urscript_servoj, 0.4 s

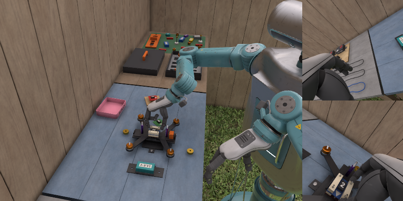R joints 75 55 -74 128 36 -88 98, 509 -217 74, 10 18 -98, 90 -43 1, 24, tips 15 18 125, 15 72 125, 6 44 73. L joints 92 50 -55 140 69 -108 78, 425 187 227, 0 0 -100, -100 0 0, 96, tips 15 12 123, 21 -106 124, 4 -106 125. Torso joints 229. Base. Camera 737 564 744, -22 -80 -55, -97 25 1
servoj([1.3081, 0.9625, -1.2845, 2.2318, 0.6336, -1.5292, 1.7186]) # right
rq_move(190) # right
set_thumb([0.015, 0.018, 0.125]) # right
set_index([0.015, 0.072, 0.125]) # right
set_middle([0.006, 0.044, 0.073]) # right
servoj([1.6129, 0.8780, -0.9642, 2.4484, 1.2067, -1.8931, 1.3580]) # left
rq_move(0) # left
set_thumb([0.015, 0.012, 0.123]) # left
set_index([0.021, -0.106, 0.124]) # left
set_middle([0.004, -0.106, 0.125]) # left
set_torso([0.229])
set_base([0.000, 0.000, 0.0000])

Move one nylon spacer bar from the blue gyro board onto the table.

servoj([1.3191, 0.9631, -1.2756, 2.2371, 0.6498, -1.5406, 1.7142]) # right
rq_move(232) # right
set_thumb([0.016, 0.027, 0.124]) # right
set_index([0.016, 0.066, 0.124]) # right
set_middle([0.006, 0.044, 0.069]) # right
